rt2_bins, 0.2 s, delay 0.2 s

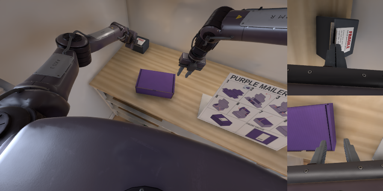R 541 -97 171, -1 11 -99, 6 -99 -11, 36. L 825 273 101, 71 -7 -71, 69 -17 71, 0. Base. Camera 120 17 631, 45 12 -89, 26 -97 0

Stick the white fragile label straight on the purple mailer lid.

0 128 128 128 128 128 128 172 127 129 128 128 128 128 255 128 128 128
